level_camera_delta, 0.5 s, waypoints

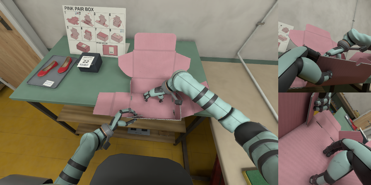R 74 543 341, 1 100 8, -99 0 14, 61, tips 12 4 104, 17 77 105, 4 77 105. L -24 509 227, 95 29 13, -1 45 -89, 8, tips 13 -32 102, 18 -53 103, 3 -52 104. Base. Head 6 50. Camera 1407, -1 81 59, 100 1 0

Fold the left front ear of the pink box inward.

R502508500499500500501t501498500i500498500m500500500 L498494510500499499513t500507501i500493501m500493501 B500500500
